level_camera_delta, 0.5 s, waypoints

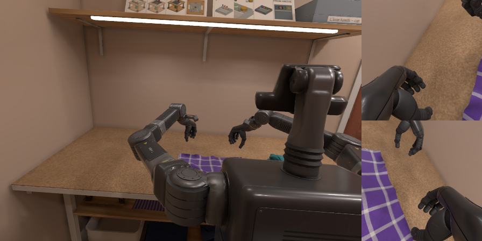R 325 407 879, -1 100 4, -58 -4 81, 40, tips 14 19 124, 21 74 125, 4 75 125, -13 75 122, -27 77 109. L 79 423 968, 3 100 6, -61 6 -79, 40, tips 14 -19 125, 21 -75 126, 4 -75 126, -13 -75 122, -28 -77 110. Base. Camera 510, 2 31 95, 100 -6 0

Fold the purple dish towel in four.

R355499383496453496501t500499500i500501500r500500500l500499500 L469502456498553501501t500499500i500500500m500500500r500500500l500499500 B500500500
